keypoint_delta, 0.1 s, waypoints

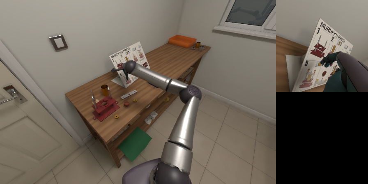R -94 484 727, -5 94 34, -24 -34 91, 82, tips 15 -2 124, 24 96 125, 6 95 125, -10 40 66, -22 39 60. Base. Camera 649, 0 68 73, 100 0 0

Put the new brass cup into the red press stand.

R412506482521497472479520473t499499500i500500499m500500500r500501499l500500499 B500500500
